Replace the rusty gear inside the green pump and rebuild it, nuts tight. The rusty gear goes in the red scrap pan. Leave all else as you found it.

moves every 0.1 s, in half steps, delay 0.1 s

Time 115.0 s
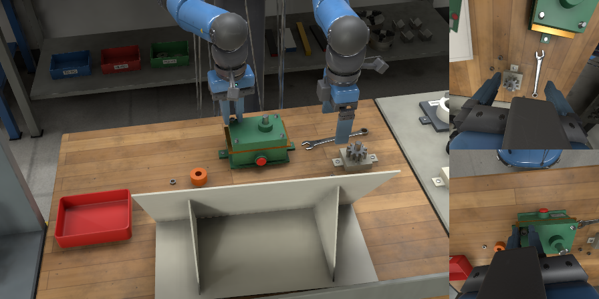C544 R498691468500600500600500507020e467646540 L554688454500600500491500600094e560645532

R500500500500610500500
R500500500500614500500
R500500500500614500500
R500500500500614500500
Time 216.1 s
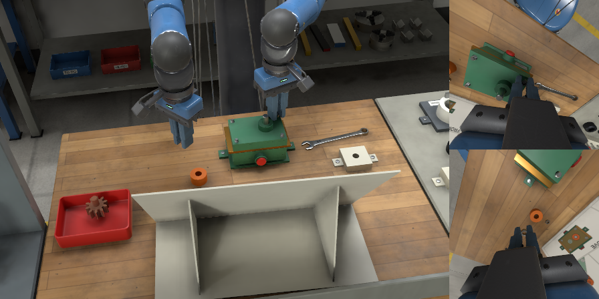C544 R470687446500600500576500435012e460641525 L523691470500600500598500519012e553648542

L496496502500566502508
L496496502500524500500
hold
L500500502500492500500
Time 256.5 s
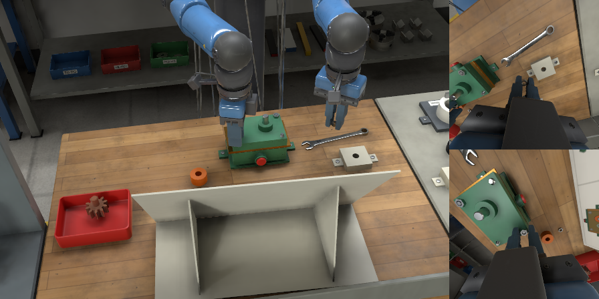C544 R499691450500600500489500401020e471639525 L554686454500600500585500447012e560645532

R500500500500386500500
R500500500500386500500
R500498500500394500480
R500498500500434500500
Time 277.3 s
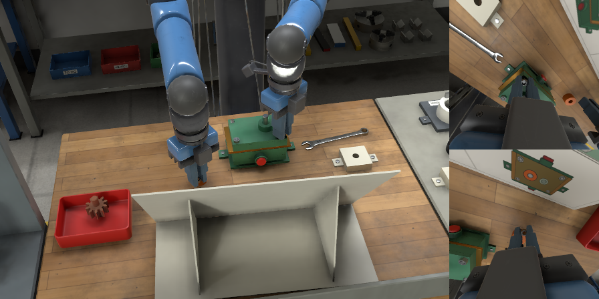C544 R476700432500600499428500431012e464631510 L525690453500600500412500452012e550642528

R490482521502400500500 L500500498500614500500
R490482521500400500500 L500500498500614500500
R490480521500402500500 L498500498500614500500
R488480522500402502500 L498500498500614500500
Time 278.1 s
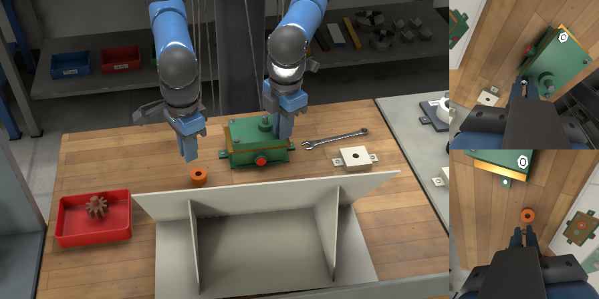C544 R472691442500600500566500424012e461638521 L525690453500600501468499595012e550642528

R490480519500406500500 L498500498498614500500
R490482519500414500500 L498500498500614500500
R492488515500434500500 L498500500500614500500
R495494509500458500500 L498500500500616500500
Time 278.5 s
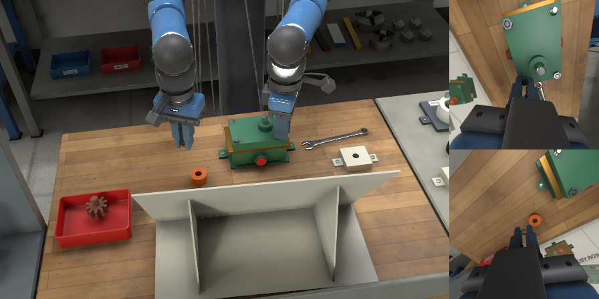C544 R470687446500600500596500473012e461640524 L525691453500600500542500591012e550642528

R498496502500480500500 L498500500500614500500
L498500500500614502500
L498500500500614502500
L498500500500606500510
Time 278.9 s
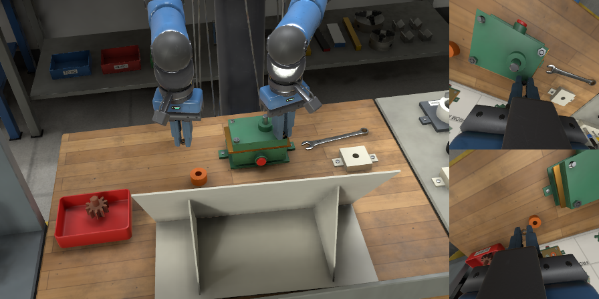C544 R470687446500600500599500486012e460640525 L525691453500600500599500515012e550642528

L498500500500566500508
hold
hold
L500500500500492500500
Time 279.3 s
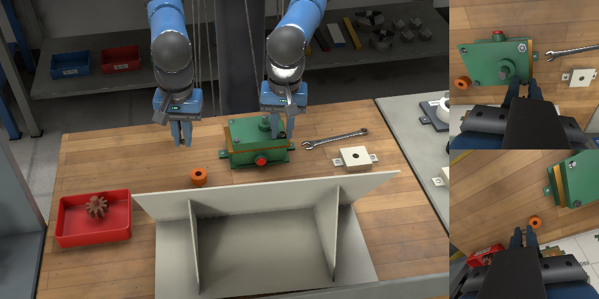C544 R470687446500600500599500486012e460640525 L524691453500600500599500485020e550642528

L500500502500452500500
L500498502500408500500
L500498500500390500500
L500500500500386500500
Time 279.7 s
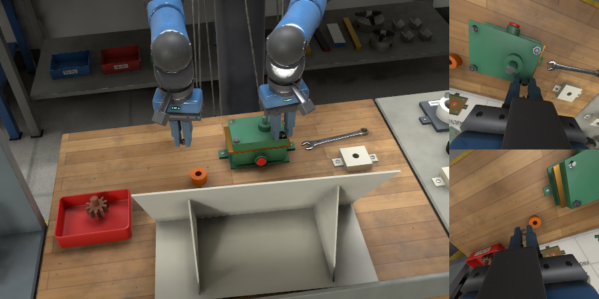C544 R470687446500600500599500486012e460640525 L525691453500600500591500542020e550642528

L500500500500386500500
L500500500500386500500
L500500500500386500500
L500500502500386500500
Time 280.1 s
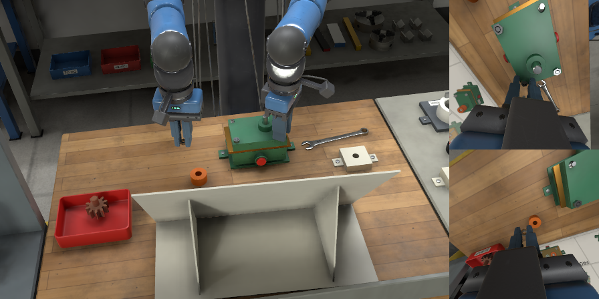C544 R470687446500600500599500486012e460640525 L524691453500600500536500593020e550642528

L500500502500386500500
L500498500500386500500
L500498500500386500500
L500500500500386500500
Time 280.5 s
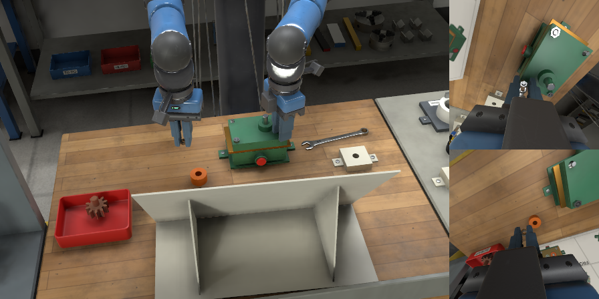C544 R470687446500600500599500486012e460640525 L525691453500600500452500588020e550642528

L500500500500386500500
L500500500500386500500
L500498500500386500500
L500500502500386500500
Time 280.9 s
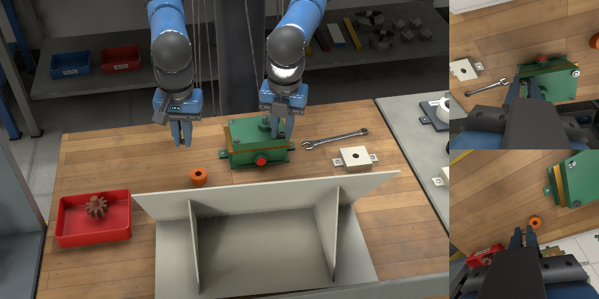C544 R470687446500600500599500486012e460640525 L525691453500600500400500509020e550642528

L500500502500386500500
L500500500500386500500
L500498500500386500500
L502498500500386500500
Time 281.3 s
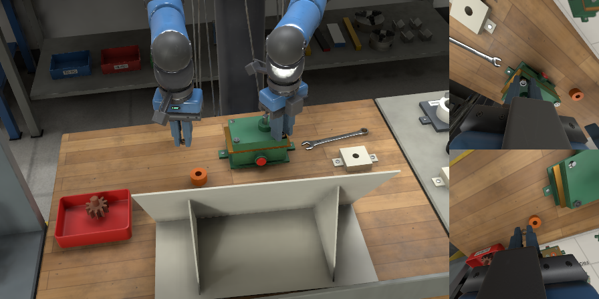C544 R470687446500600500599500486012e460640525 L525691453501600500422500438020e550642528

L502500500498386500500
L500500500498386500500
L498500502500386500500
L500498502500394500480
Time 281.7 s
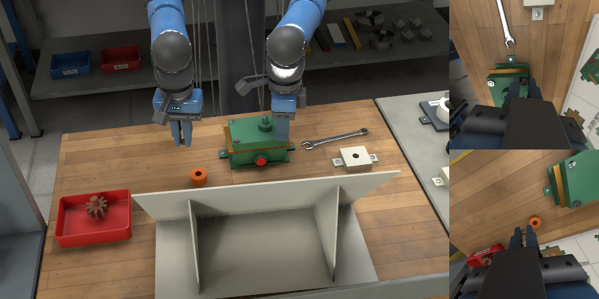C544 R470687446500600500599500486012e460640525 L525691453501600500508500400020e550642528

L500498500500434500500
L500500500
hold
hold
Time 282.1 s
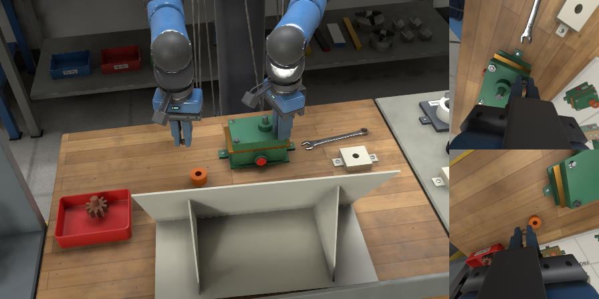C544 R470687446500600500599500486012e460640525 L525691453501600500537500407012e550642528

hold
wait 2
L500500500500548500500
L500500500500596500500
L500500500500612500500
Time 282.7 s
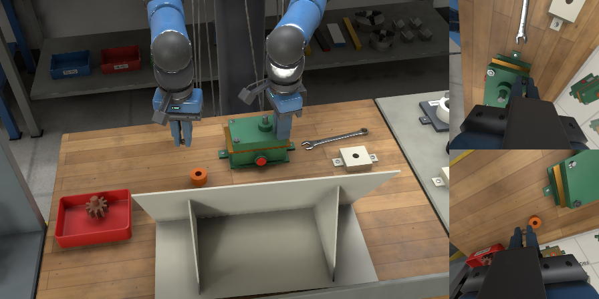C544 R470687446500600500599500486012e460640525 L525691453501600500512500401012e550642528

L500500500500614502500
L500500498500614502500
L500500498500614500500
L500500498500614500500
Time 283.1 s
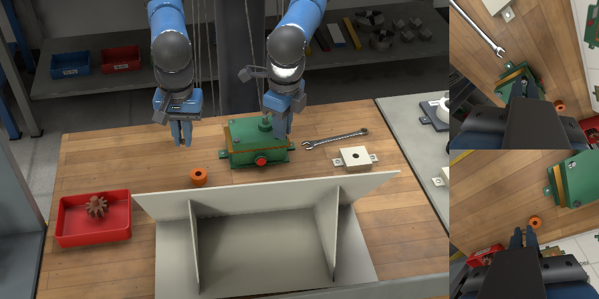C544 R470686446500600500599500486012e460640525 L525691453500600500424500435012e550642528

L500500498500614500500
L500500498500614500500
L500500498498614500500
L500500498498614500500
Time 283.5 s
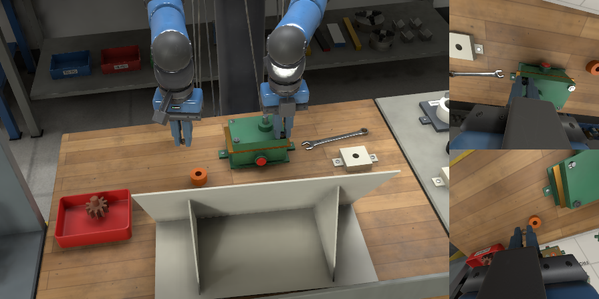C544 R470686446500600500599500486012e460640525 L525691453500600500401500516012e550642528

L498500498500614500500
L498500498500614500500
L498500498500614500500
L498500498500614500500
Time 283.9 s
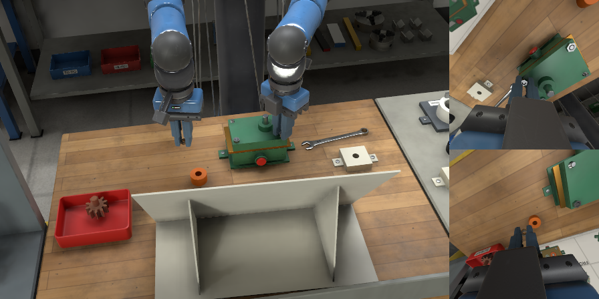C544 R470686446500600500599500486012e460640525 L525691453500600500440500580012e550642528

L498500498500614500500
L498500498500614502500
L496500498500614502500
L496500500500614500500
